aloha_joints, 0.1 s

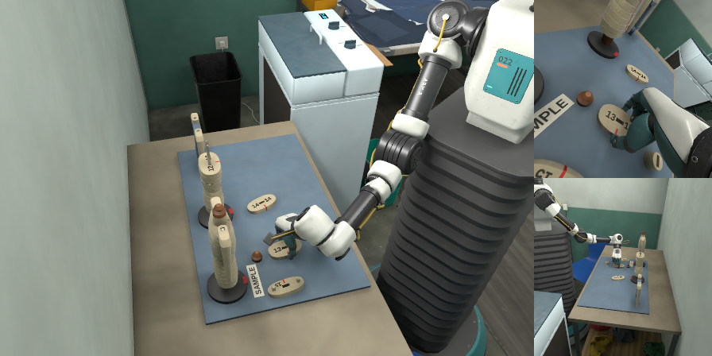R joints 34 -7 46 -39 -97 118, 495 -265 25, 0 0 -100, -37 -93 0, 32, tips 15 14 124, 15 79 125, 6 44 71, -10 40 63, -21 39 57. Torso joints 457. Base. Camera 1062 234 979, -52 -52 -68, -71 70 0
[0.588, -0.127, 0.797, -0.681, -1.694, 2.057, 0.33, 0.015, 0.014, 0.124, 0.015, 0.079, 0.125, 0.006, 0.044, 0.071, -0.010, 0.040, 0.063, -0.021, 0.039, 0.057, 0.457, 0.000, 0.000, 0.000]

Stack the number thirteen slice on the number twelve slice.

[0.576, -0.127, 0.877, -0.691, -1.739, 2.002, 0.18, 0.016, 0.029, 0.122, 0.016, 0.065, 0.123, 0.006, 0.044, 0.069, -0.010, 0.040, 0.061, -0.020, 0.040, 0.055, 0.457, 0.000, 0.000, 0.000]
